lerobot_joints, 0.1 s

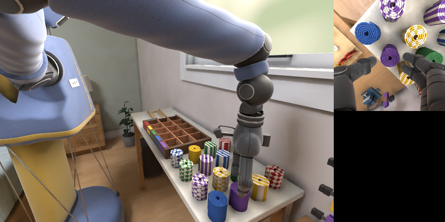R joints 120 56 -133 89 -74 16 58, 779 -583 94, 0 0 -100, 49 87 0, 56, tips 0 -40 176, 15 39 178, -15 39 178. Torso joints 587. Base. Camera 530 -929 434, 11 94 -31, 99 -12 -3
{"j1.pos": 120.1, "j2.pos": 56.3, "j3.pos": -132.6, "j4.pos": 88.5, "j5.pos": -73.8, "j6.pos": 16.3, "j7.pos": 57.7, "grip.pos": 37, "thumb_x.pos": 0.0, "thumb_y.pos": -39.9, "thumb_z.pos": 176.0, "index_x.pos": 15.2, "index_y.pos": 39.1, "index_z.pos": 177.9, "middle_x.pos": -15.2, "middle_y.pos": 38.9, "middle_z.pos": 177.9, "t1.pos": 587.2, "forward.pos": 0.0, "left.pos": 0.0, "turn_left.pos": 0.0}

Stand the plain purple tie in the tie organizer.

{"j1.pos": 119.4, "j2.pos": 56.2, "j3.pos": -133.7, "j4.pos": 88.6, "j5.pos": -71.9, "j6.pos": 15.9, "j7.pos": 58.1, "grip.pos": 37, "thumb_x.pos": 0.0, "thumb_y.pos": -40.0, "thumb_z.pos": 176.0, "index_x.pos": 15.2, "index_y.pos": 39.1, "index_z.pos": 177.8, "middle_x.pos": -15.2, "middle_y.pos": 38.6, "middle_z.pos": 177.8, "t1.pos": 586.5, "forward.pos": 0.0, "left.pos": 0.0, "turn_left.pos": 0.0}
